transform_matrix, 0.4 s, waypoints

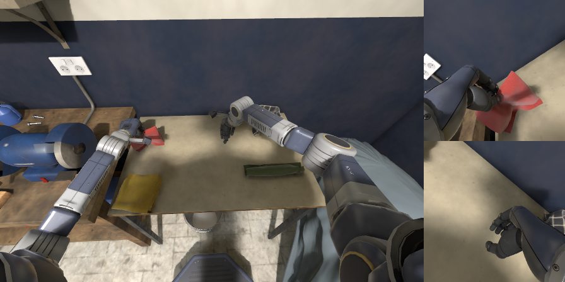R 638 -92 888, -28 11 -95, 96 9 -27, 24, tips 15 27 124, 21 66 125, 4 66 125, -12 67 122, -28 69 109. L 660 292 931, 44 0 -90, -90 -1 -44, 0, tips 16 -39 124, 21 -53 126, 4 -54 126, -13 -47 122, -28 -49 109. Base. Head -3 50. Camera 112 -3 1504, 64 -4 -77, -5 -100 0
right matrix: -0.057 0.958 -0.280 0.638 0.990 0.090 0.106 -0.092 0.127 -0.271 -0.954 0.888; gripper: 0.024; thumb: 0.015 0.027 0.124; index: 0.021 0.066 0.125; middle: 0.004 0.066 0.125; ring: -0.012 0.067 0.122; little: -0.028 0.069 0.109
left matrix: 0.011 -0.896 0.445 0.660 -1.000 -0.011 0.002 0.292 0.003 -0.445 -0.896 0.931; gripper: 0.000; thumb: 0.016 -0.039 0.124; index: 0.021 -0.053 0.126; middle: 0.004 -0.054 0.126; ring: -0.013 -0.047 0.122; little: -0.028 -0.049 0.109
base: 0.000 0.000 0.000
head: -0.054 0.872

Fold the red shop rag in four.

right matrix: -0.057 0.958 -0.280 0.637 0.990 0.089 0.106 -0.092 0.127 -0.271 -0.954 0.888; gripper: 0.025; index: 0.021 0.067 0.126; middle: 0.004 0.067 0.125; little: -0.028 0.068 0.109
left matrix: 0.007 -0.862 0.507 0.628 -1.000 -0.006 0.004 0.291 0.000 -0.507 -0.862 0.899; thumb: 0.017 -0.060 0.116; index: 0.020 -0.040 0.121; middle: 0.004 -0.046 0.123; little: -0.027 -0.049 0.109
head: -0.065 0.870
